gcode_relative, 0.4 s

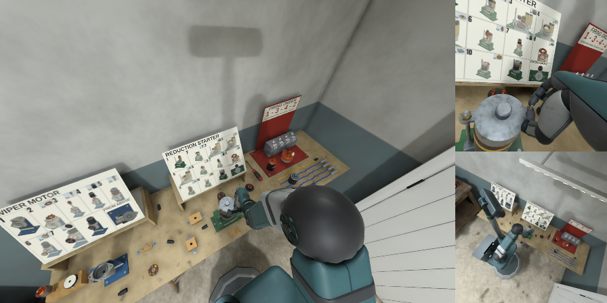R 154 495 215, -24 28 -93, 61 79 8, 3, tips 15 34 105, 18 59 109, 7 45 63. Base. Head 62 50. Camera -24 241 961, 30 57 -77, 88 -47 0

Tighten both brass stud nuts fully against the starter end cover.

G91 G1 X1.3 Y-1.1 Z3.1 A-6.8 B-8.5 C11.7 S7.3
M100 (thumb) 1.1 -0.3 -0.5
M100 (index) -0.2 2.3 -1.0
M100 (middle) 0.0 -1.5 6.3
